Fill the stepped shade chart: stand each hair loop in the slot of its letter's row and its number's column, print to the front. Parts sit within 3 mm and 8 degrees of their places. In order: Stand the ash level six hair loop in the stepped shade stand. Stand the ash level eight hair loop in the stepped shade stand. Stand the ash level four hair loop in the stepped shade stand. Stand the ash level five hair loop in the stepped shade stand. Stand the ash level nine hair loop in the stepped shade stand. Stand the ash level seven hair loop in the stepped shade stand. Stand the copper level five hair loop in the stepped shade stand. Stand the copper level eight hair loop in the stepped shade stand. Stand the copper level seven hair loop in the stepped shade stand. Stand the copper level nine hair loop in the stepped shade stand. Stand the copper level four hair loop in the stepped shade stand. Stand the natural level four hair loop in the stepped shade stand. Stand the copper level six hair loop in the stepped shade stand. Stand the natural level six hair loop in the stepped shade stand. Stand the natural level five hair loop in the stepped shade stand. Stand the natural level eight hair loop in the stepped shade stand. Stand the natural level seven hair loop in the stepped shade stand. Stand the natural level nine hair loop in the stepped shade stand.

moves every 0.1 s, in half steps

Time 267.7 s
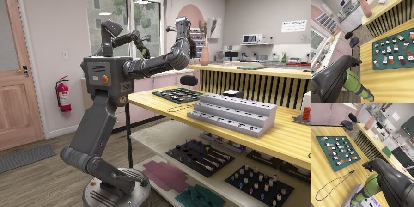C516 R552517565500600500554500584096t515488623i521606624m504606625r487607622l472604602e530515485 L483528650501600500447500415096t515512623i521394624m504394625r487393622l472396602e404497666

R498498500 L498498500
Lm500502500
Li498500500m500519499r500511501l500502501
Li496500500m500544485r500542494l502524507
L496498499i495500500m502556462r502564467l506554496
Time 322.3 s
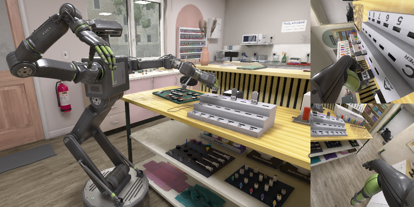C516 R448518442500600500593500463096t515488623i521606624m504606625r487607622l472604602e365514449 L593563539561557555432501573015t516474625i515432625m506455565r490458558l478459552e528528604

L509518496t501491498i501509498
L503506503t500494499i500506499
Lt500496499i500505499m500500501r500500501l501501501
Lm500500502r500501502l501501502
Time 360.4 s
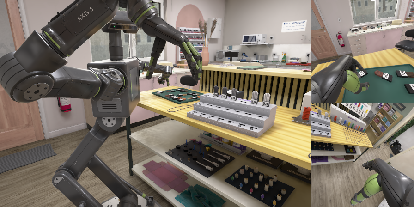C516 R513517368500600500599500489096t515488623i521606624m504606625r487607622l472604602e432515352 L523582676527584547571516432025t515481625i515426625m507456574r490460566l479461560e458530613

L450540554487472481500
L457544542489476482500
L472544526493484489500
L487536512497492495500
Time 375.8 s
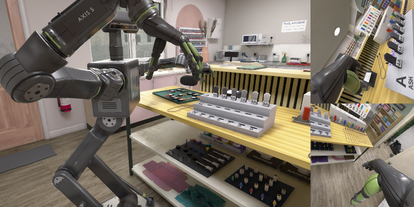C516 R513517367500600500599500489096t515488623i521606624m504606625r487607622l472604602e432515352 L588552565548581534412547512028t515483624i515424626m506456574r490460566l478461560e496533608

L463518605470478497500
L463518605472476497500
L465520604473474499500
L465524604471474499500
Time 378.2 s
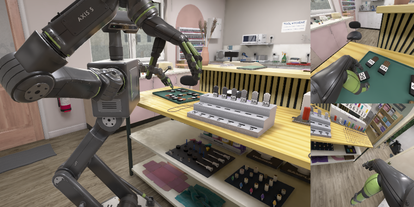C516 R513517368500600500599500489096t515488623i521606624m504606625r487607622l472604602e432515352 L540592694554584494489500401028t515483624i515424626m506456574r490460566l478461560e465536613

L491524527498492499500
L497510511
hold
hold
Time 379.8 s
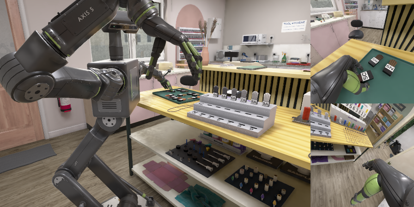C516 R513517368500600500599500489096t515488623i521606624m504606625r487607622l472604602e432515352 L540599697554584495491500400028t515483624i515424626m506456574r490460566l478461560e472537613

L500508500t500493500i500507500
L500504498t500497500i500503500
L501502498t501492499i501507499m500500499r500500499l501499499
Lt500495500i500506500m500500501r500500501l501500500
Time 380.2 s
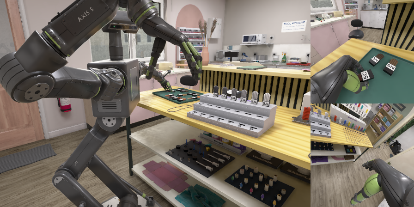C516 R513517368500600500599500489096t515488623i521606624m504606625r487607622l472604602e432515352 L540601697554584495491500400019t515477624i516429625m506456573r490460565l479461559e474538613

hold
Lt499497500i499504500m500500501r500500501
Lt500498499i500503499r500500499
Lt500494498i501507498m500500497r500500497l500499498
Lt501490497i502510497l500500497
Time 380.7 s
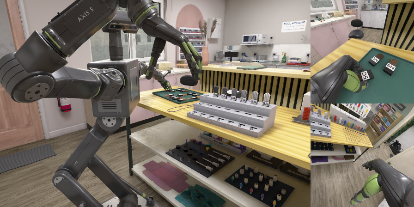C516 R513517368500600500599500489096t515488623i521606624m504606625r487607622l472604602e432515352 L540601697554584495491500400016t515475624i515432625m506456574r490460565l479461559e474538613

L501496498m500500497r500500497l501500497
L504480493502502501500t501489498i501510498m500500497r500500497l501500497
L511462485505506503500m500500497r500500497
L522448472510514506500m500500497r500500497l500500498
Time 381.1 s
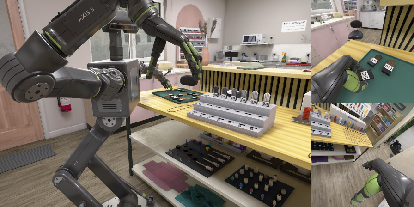C516 R513517368500600500599500489096t515488623i521606624m504606625r487607622l472604602e432515352 L541597696553585495489502401015t515474624i515433625m506456570r490460562l479461555e470537613

L535440458516524506500i501511497m500500497r500500497l500500498
L541442444522528507500
L542448431523528509500m500500497r500499497l500499498
L537456420523528509500
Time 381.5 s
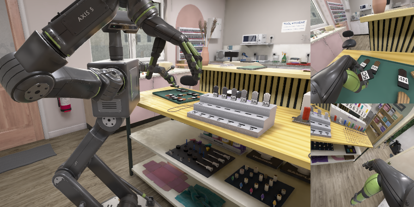C516 R513517368500600500599500489096t515488623i521606624m504606625r487607622l472604602e432515352 L549585684547588498470515406015t515474624i515433625m506456566r491460559l479461553e462533613

L534462415522530507500m500500497
L528466410522530507500
L525468407522530507500m500499498r499499499l500499499
L524470403522530507500
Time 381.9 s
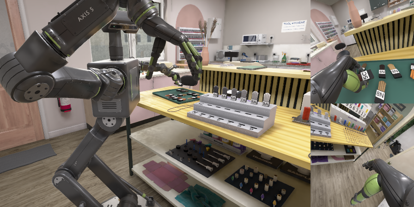C516 R513517368500600500599500489096t515488623i521606624m504606625r487607622l472604602e432515352 L555578666542590504449528419015t515474624i515433625m506456563r490459557l479460552e454531612

L526470402520528507500
L524470403522528507500e481504497
L524472401522528507500r500498499l500499499
L523472399522528507500
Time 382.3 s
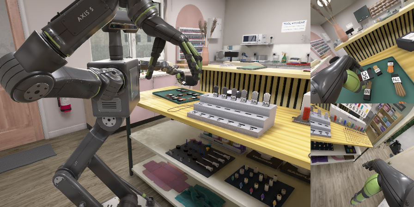C516 R513517368500600500599500489096t515488623i521606624m504606625r487607622l472604602e432515352 L560571645539591512432538437015t515474624i515433625m506455563r490458556l478459551e449531611

L523474397522528507500
L521472397522528507500
L521472397524530504500
L521474396524530504500
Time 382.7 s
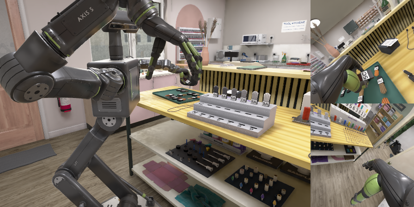C516 R513517368500600500599500489096t515488623i521606624m504606625r487607622l472604602e432515352 L565565622539590520419544461015t515474624i515433625m506455563r490457556l478458550e450529611

L521474396524528504500e528508505
L521476396524526506500
L521476396524526504500
L521478396524528504500
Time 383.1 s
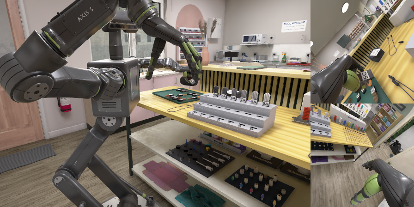C516 R513517368500600500599500489096t515488623i521606624m504606625r487607622l472604602e432515352 L569559600540587529412545487015t515474624i515433625m506455563r490457556l478458550e458530613

L521480396524526504500
L521482396526526504500
L521484396526526504500
L519486396526526504500
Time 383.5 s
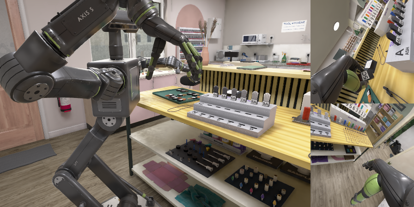C516 R513517367500600500599500489096t515488623i521606624m504606625r487607622l472604602e432515352 L574555577544582537410543513015t515474624i515433625m506455563r490457556l478458550e473531613

L519488396526526504500
L519494396528524505500
L519498396528524505500
L519506396528524503500
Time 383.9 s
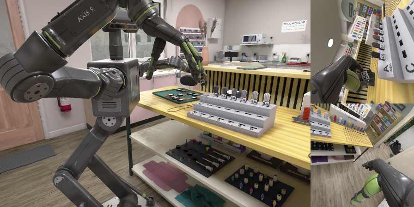C516 R513517367500600500599500489096t515488623i521606624m504606625r487607622l472604602e432515352 L579554554549575544414534538015t515474624i515433625m506455563r490457556l478458550e497535608

L517516398528524503500e602506449
L516530403528522503500e593508445
L516538409530522503500
L515546414530522505500
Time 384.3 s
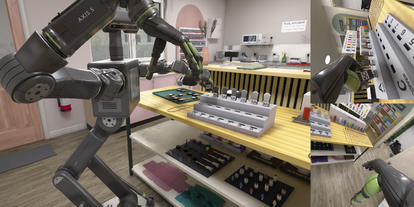C516 R513517367500600500599500489096t515488623i521606624m504606625r487607622l472604602e432515352 L582558535555567550420523556015t515474624i515433625m506455563r490457556l478458550e518537596

L520550418528520505500
L530552430528520505500
L536552449526518504500
L531546476517512502500
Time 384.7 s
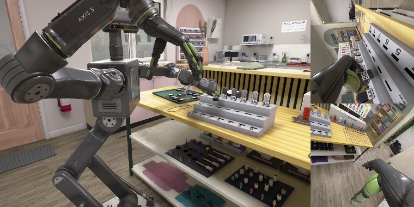C516 R513518367500600500599500489096t515488623i521606624m504606625r487607622l472604602e432515352 L590571517561556556430503572015t515474624i515433625m506455563r490457556l478458550e531542582

L522540496509506502500e505508495
L510522506
hold
L499498502
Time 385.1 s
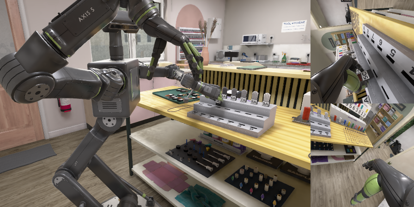C516 R513517367500600500599500489096t515488623i521606624m504606625r487607622l472604602e432515352 L593576516562555557432500574015t515474624i515433625m506455563r490457556l478458550e531543581

hold
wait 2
L499498504
L498498507t500489497
hold
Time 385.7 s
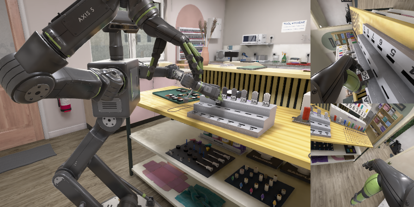C516 R513517367500600500599500489096t515488623i521606624m504606625r487607622l472604602e432515352 L593576516562555557432500574015t515474624i515433625m506455563r490457556l478458550e531543581

hold
hold
L499500502
L499504502
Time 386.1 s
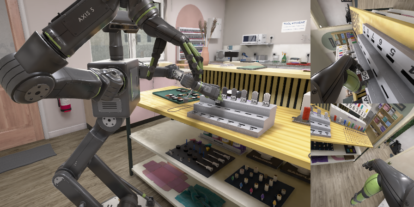C516 R513517367500600500599500489096t515488623i521606624m504606625r487607622l472604602e432515352 L592576517562555557432500574015t515474624i515433625m506455563r490457556l478458550e531543582

L499510502500502498500
L499512502
L499510502
L499510502
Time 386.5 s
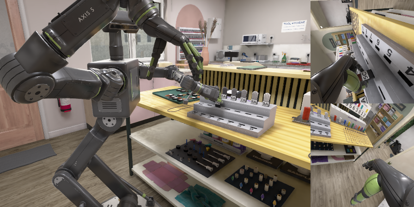C516 R513517367500600500599500489096t515488623i521606624m504606625r487607622l472604602e432515352 L592579517563554556433501574015t515474624i515433625m506455563r490457556l478458550e530544582

L499510502
L500510502
L500510502
L499510502
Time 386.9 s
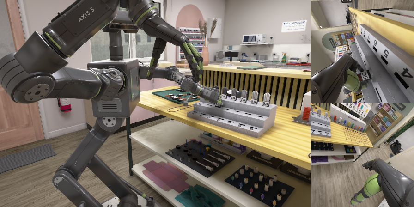C516 R513517367500600500599500489096t515488623i521606624m504606625r487607622l472604602e432515352 L593581517563554556433500574015t515474624i515433625m506455563r490457556l478458550e530546582

L499508502
L499506502
hold
hold
Lt501491498i502509498
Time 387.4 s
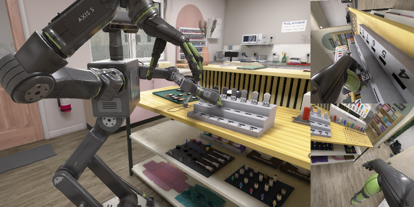C516 R513517367500600500599500489096t515488623i521606624m504606625r487607622l472604602e432515352 L592583517563554556433500574015t515474624i515433625m506455563r490457556l478458550e530547582

Lt500496499i501504499
Lt500501500i500499500
Lt500503500i500497500
Lt500504500i500496500
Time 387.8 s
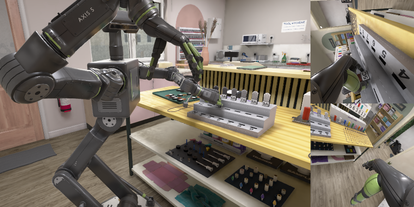C516 R513517367500600500599500489096t515488623i521606624m504606625r487607622l472604602e432515352 L592583517563554556433500574018t514476624i515431625m506455563r490457556l478458550e530547582

hold
Lm500501503r500501502l500501501
Li500498500m500500506r500504504l501502505
L499496502t501501500m500500506r500501505l500502504
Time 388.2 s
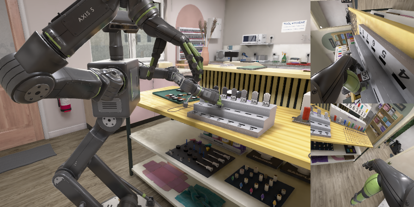C516 R513517367500600500599500489096t515488623i521606624m504606625r487607622l472604602e432515352 L592583517563554556433500574022t514479624i515427625m506456567r490459559l478460553e530547582

L487488499500502502500m500500506r500501503l501502506
L474478494499504504500m500501505r500499505
L461464508492508510500m500501504l501501504
L450454531487512520500m500500502
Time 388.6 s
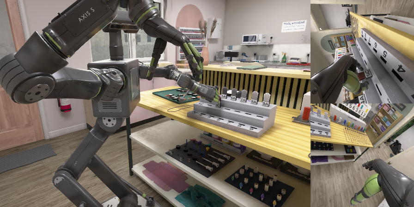C516 R513518367500600500599500489096t515488623i521606624m504606625r487607622l472604602e432515352 L586577517562560551437499577023t515479624i515427625m506457573r490459564l479461558e528544585

L449452557484514527500m500500502r500500502
L455458574483514529500t500503500i500497500
L467466587483512529500r500501501
L477472595483510531500i500498500r500501501
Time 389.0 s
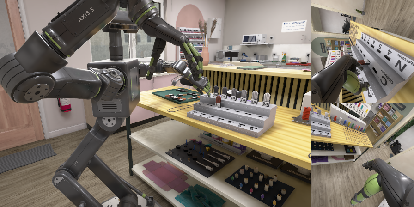C516 R513517367500600500599500489096t515488623i521606624m504606625r487607622l472604602e432515352 L577570533551577537445496584026t515481624i515424625m506457574r490459565l479461559e509536602

L487480602483508531500
L496486604481506532500
L500490605482504534500
L503496607484502533500
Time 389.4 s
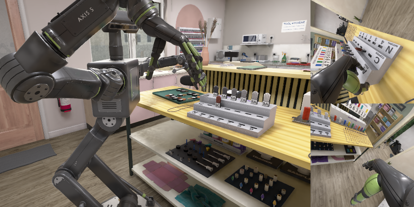C516 R513517367500600500599500489096t515488623i521606624m504606625r487607622l472604602e432515352 L575567556532592524449495586027t515482624i515424625m506457574r490460566l479461559e491533610

L503500607483500531500
L500504605483500529500
L498508604483498529500
L494514603483496529500
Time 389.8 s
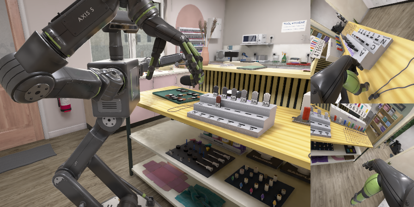C516 R513517367500600500599500489096t515488623i521606624m504606625r487607622l472604602e432515352 L574569576513598513450496586027t515482624i515424625m506457574r490460566l479461559e487533611

L487524601483494529500
L482532598483492529500
L475538595482492527500
L470542590480490528500
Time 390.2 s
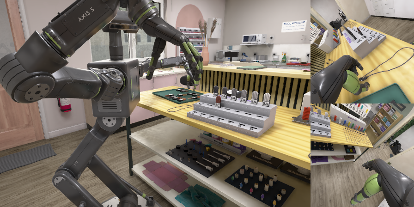C516 R513517368500600500599500489096t515488623i521606624m504606625r487607622l472604602e432515352 L567577600489599496445498584027t515482624i515424625m506457574r490460566l479461559e489534610

L462548584480488528500e519504495
L456550577480488526500e523506494
L454550570481488523500e526512489
L455550557483488521500
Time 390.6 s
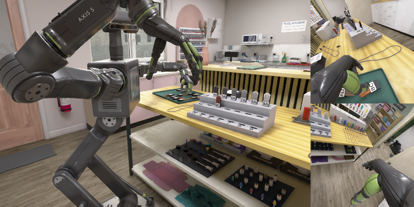C516 R513517368500600500599500489096t515488623i521606624m504606625r487607622l472604602e432515352 L558587614474594480439500579027t515482624i515424625m506457574r490460566l479461559e495536609

L465546540489492515500
L479540524494496508500
L490524511499498502500
hold
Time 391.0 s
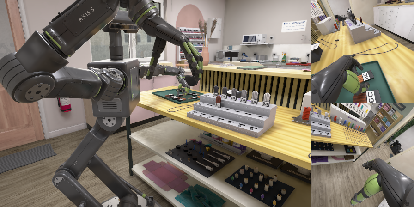C516 R513517368500600500599500489096t515488623i521606624m504606625r487607622l472604602e432515352 L552595620468591473436500577027t515482624i515424625m506457574r490460566l479461559e500540606

hold
hold
hold
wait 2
L501498496
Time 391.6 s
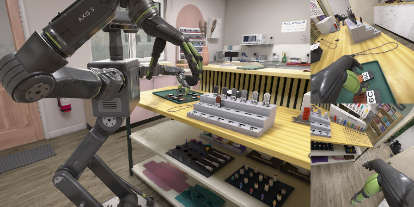C516 R513517368500600500599500489096t515488623i521606624m504606625r487607622l472604602e432515352 L552595620468591473436500577027t515482624i515424625m506457574r490460566l479461559e500540606

hold
hold
hold
L503506495499498502500
L504514493
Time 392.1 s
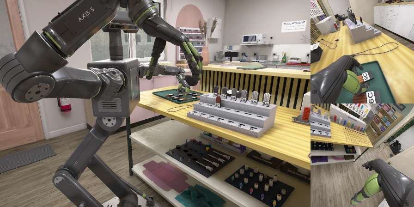C516 R513517368500600500599500489096t515488623i521606624m504606625r487607622l472604602e432515352 L553596619468591473435500576027t515482624i515424625m506457574r490460566l479461559e500541606

L502518493
L501520498
L500516498
L500510498t500495500i500506500
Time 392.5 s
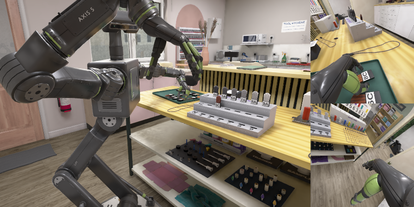C516 R513517368500600500599500489096t515488623i521606624m504606625r487607622l472604602e432515352 L553600618467590472435500576027t515482624i515424625m506457574r490460566l479461559e501542606

L500504500t500499500i500502500
L500502500t500494500i500506500m500500499r500500499l500499499
Li500505500m500499500r500500501l500500501
Lt500497501r500500501l500500501
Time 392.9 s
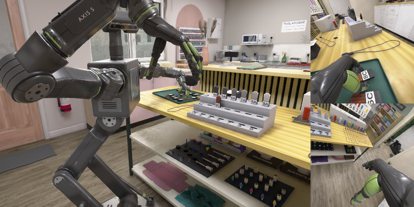C516 R513517368500600500599500489096t515488623i521606624m504606625r487607622l472604602e432515352 L553601618467590472435500576019t515477624i515429625m506457574r490460566l479461559e501543605

Lt500497501i500505500m500500501r500500501
Lt500497500i500504500
Lt500498500i500501500
Lt500495499i500504499m500500499r500500499l500500499
L501496498t500491498i501509498m500500497r500500497l501500498
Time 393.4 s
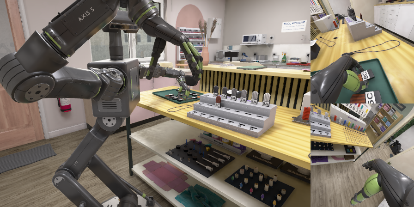C516 R513517368500600500599500489096t515488623i521606624m504606625r487607622l472604602e432515352 L553601618467590472435500576016t515475625i515432626m506457575r490460566l479461560e501543605

L504482493t501488497i502512497l501500497
L511462485501502498500m500500497r500500497
L521448468504504493500t501488497i502512497m500500497r500500497l501500497
L532440448505504488500m500500497r500500497
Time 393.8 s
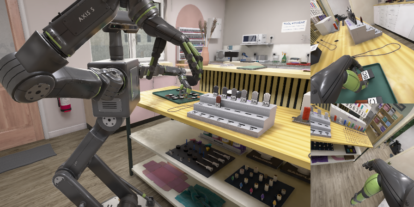C516 R513517368500600500599500489096t515488623i521606624m504606625r487607622l472604602e432515352 L556594615469592474436500577015t515474624i516433626m507456571r490460563l479461557e498540607

L541438434506504484500m500500497r500500497l501500497
L545440424508506482500m500500497r500500497
L544444414507506480500m500500497l500500498
L539448409509506479500m500500497r500499497l500499498
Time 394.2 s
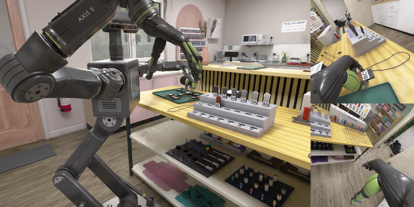C516 R513517368500600500599500489096t515488623i521606624m504606625r487607622l472604602e432515352 L566582599481596481440504580014t515474624i516433626m507456567r491460559l480461554e492536609

L532452407509506479500
L527456404509504477500m500500497l500499499
L522458401510502477500
L519458398512502476500m500499498r499499499l500499499
